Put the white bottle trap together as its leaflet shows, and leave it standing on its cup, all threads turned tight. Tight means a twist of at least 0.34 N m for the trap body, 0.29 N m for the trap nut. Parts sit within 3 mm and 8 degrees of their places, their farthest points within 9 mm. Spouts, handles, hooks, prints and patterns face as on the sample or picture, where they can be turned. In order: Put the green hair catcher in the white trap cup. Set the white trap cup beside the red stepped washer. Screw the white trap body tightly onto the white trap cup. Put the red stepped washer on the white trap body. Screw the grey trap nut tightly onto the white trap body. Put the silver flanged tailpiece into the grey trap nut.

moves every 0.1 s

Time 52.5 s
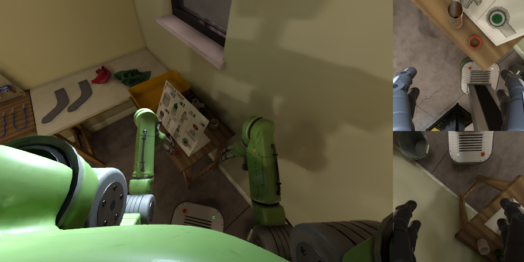C558 R547657310500600500402500519126t518426647i518574647m482574647r482426647e550617236 L452673331500600500598500481126t518574647i518426647m482426647r482574647e453629256

R500500499 L500499499t500499500i500501500m500501500r500499500
L499497501501499500500t500494500i500506500m500506500r500494500
R500499499 L497493504t500488500i500512500m500512500r500488500
L494485510503497501500t500489500i500512500m500512500r500488500
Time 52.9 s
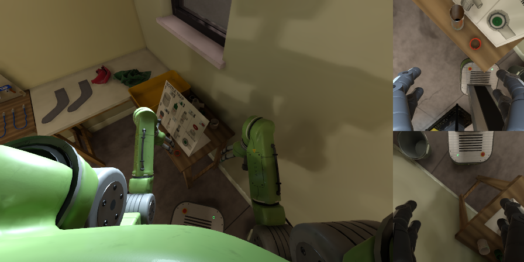C558 R547657310500600500402500519126t518426647i518574647m482574647r482426647e550617236 L451671333500600501598500482114t518565647i518435647m482435647r482565647e453628257

L491476516505495501500t500491500i500511500m500511500r500489500
L488468522508493501500t500494500i500511500m500511500r500489500
L486462526509491502500t500495500i500511500m500511500r500489500
L484459529509490502500t500495500i500511500m500511500r500489500
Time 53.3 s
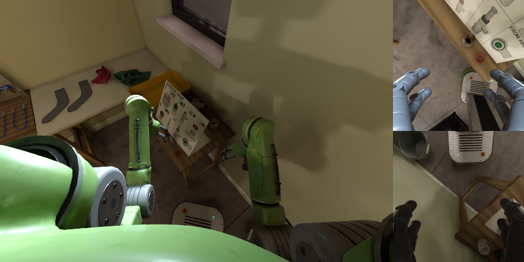C558 R547657310500600500402500519126t518426647i518574647m482574647r482426647e550616236 L446658343497599512600504493092t518556647i518448647m482448647r482552647e453625263

L484458529509491502500t500493500i500511500m500511500r500489500
L485461528509491502500t500492500i500511500m500511500r500489500e497481519
L487466524508492502500t500491500i500512500m500512500r500488500e498482516
L491474517506494502500t500491500i500512500m500512500r500488500
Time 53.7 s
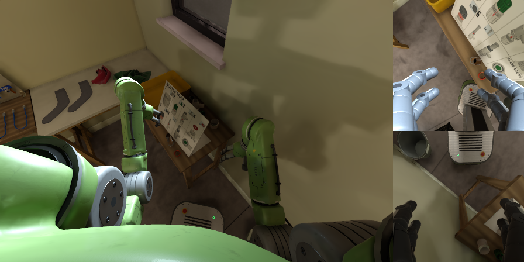C558 R547658310500600500402500519126t518426647i518574647m482574647r482426647e550617236 L440643355493597522600506506069t518546647i518462647m482462647r482538647e452618271

L494482510505497501500t500491500i500512500m500512500r500488500
L497490505503498501500t500492500i500512500m500512500r500488500
Lt500489500i500513500m500513500r500487500
Lt500488500i500506500m500506500r500494500
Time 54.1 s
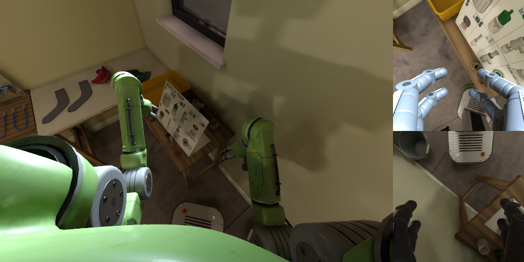C558 R547658310500600500402500519126t518426647i518574647m482574647r482426647e550617236 L439640357491596525599507509046t518537647i518474647m482474647r482526647e451616274

Lt500488500i500506500m500506500r500494500
Lt500488500
Lt500491497i500516495m500516495r500484495
Lt500498500i500501500m500501500r500499500
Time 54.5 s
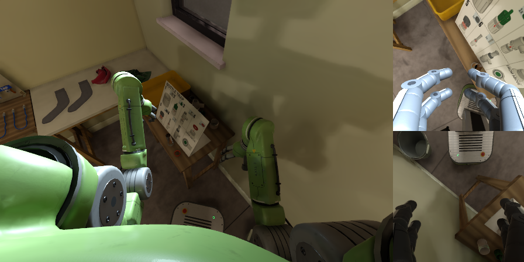C558 R547658310500600500402500519126t518426647i518574647m482574647r482426647e550617236 L439640357491596525599507509019t518520646i518486645m482486645r482514645e451616274

L500499498t500499500
hold
L500499498
Lt500499500
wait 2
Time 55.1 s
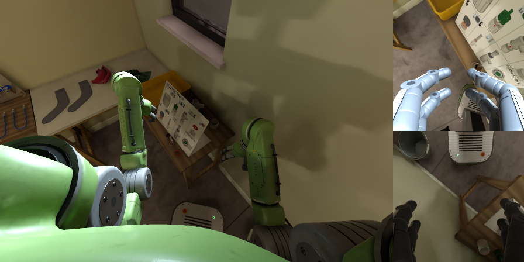C558 R547658310500600500402500519126t518426647i518574647m482574647r482426647e550617236 L439640357491596525599507509024t518520646i518480647m482480647r482520647e452616274

B499504496
B499509489
B498516480
B497523472
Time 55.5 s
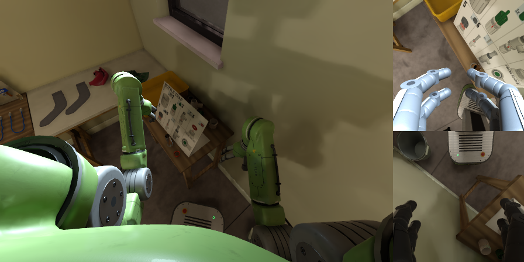C558 R547658310500600500402500519126t518426647i518574647m482574647r482426647e548617236 L438639357491596525599507509024t518520646i518480647m482480647r482520647e450616274

L496500500500500499500 B496529465
L496500499 B495535458
B495540451
B495546445
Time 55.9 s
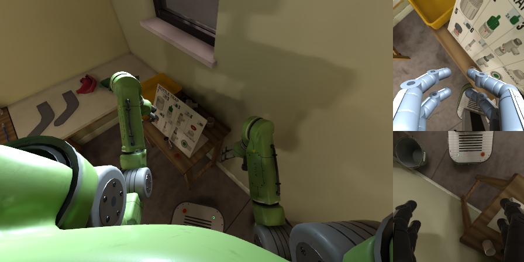C558 R547658310500600500402500519126t518426647i518574647m482574647r482426647e548617235 L438639357491596525599507509024t518520646i518480647m482480647r482520647e449616275

B495550439
B495554434
B495558430
B494561426
